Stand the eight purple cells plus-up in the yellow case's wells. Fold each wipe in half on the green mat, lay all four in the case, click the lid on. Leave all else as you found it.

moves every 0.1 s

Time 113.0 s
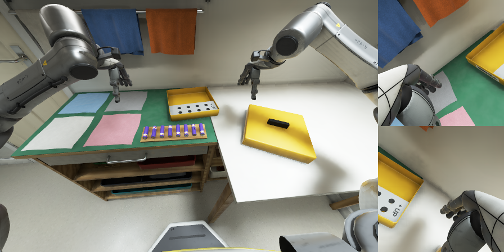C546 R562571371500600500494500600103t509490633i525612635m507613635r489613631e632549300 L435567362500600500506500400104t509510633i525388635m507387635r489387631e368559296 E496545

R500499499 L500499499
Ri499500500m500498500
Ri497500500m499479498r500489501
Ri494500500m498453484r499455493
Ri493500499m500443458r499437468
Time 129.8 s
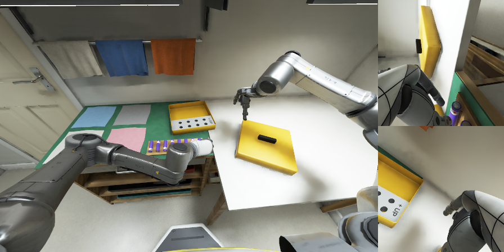C546 R562598371500600500494500600073t509490633i517612634m507547580r489544571e634561296 L515631342495565576400500493010t515468634i516430636m507453580r489456572e406596311 E496545

L499501499
L499504500
L499506500
L499507500
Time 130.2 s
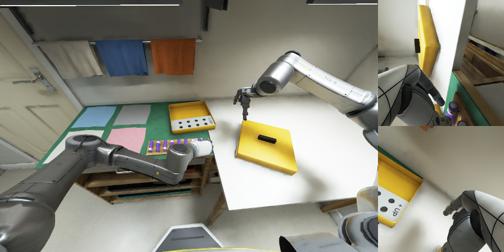C546 R562598371500600500494500600073t509490633i517612634m507547580r489544571e634561296 L515633342495565576400500493010t515468634i516430636m507453580r489456572e406597310 E496545

L499506500
L499506501
L499506501
L499506501
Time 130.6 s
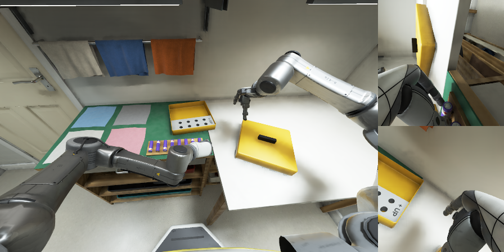C546 R562598371500600500494500600073t509490633i517612634m507547580r489544571e634561296 L515636343495565576400500493010t515468634i516430636m507453580r489456572e406599309 E496545

hold
L499501499
hold
Lt500501500
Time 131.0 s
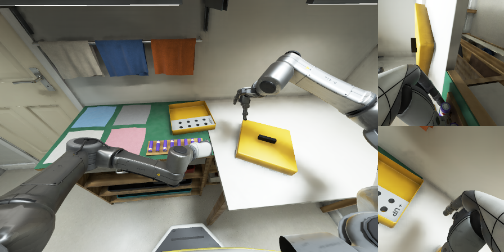C546 R562598371500600500494500600073t509490633i517612634m507547580r489544571e634561296 L515637343495565576400500493009t516468634i516430636m507453580r489456572e406599308 E496545

hold
hold
Lt500502500
hold
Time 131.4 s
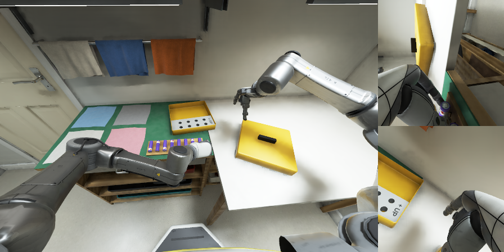C546 R562598371500600500494500600073t509490633i517612634m507547580r489544571e634561296 L515637343495565576400500493009t516467634i516430636m507453580r489456572e406599309 E496545

hold
hold
hold
Lt500503501
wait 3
